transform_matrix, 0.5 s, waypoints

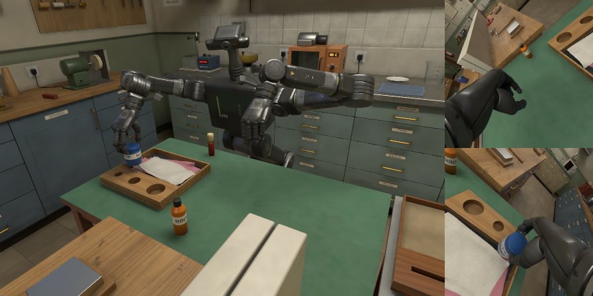R 589 -126 124, 0 0 -100, 99 11 0, 51, tips 15 15 124, 24 81 125, 6 81 125, -10 43 56, -22 42 51. L 442 286 178, 0 1 -100, -100 1 0, 7, tips 15 -31 125, 15 -63 125, 7 -43 74, -10 -41 66, -22 -40 59. Base. Camera 1142 671 556, -73 -52 -45, -56 83 -5
right matrix: -0.114 0.993 0.001 0.589 0.993 0.114 -0.001 -0.126 -0.001 0.001 -1.000 0.124; gripper: 0.051; thumb: 0.015 0.015 0.124; index: 0.024 0.081 0.125; middle: 0.006 0.081 0.125; ring: -0.010 0.043 0.056; little: -0.022 0.042 0.051
left matrix: -0.007 -1.000 -0.001 0.442 -1.000 0.006 0.011 0.286 -0.011 0.001 -1.000 0.178; gripper: 0.007; thumb: 0.015 -0.031 0.125; index: 0.015 -0.063 0.125; middle: 0.007 -0.043 0.074; ring: -0.010 -0.041 0.066; little: -0.022 -0.040 0.059
base: 0.000 0.000 0.000

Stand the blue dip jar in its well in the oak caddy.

right matrix: -0.113 0.994 0.001 0.589 0.994 0.113 -0.001 -0.124 -0.001 0.001 -1.000 0.125; gripper: 0.036; thumb: 0.016 0.035 0.121; index: 0.023 0.069 0.124; middle: 0.006 0.071 0.123; ring: -0.010 0.043 0.055; little: -0.021 0.042 0.051
left matrix: -0.007 -1.000 -0.002 0.442 -1.000 0.007 0.011 0.288 -0.011 0.002 -1.000 0.178; gripper: 0.008; thumb: 0.015 -0.030 0.124; little: -0.021 -0.040 0.059
base: 0.041 0.123 0.000
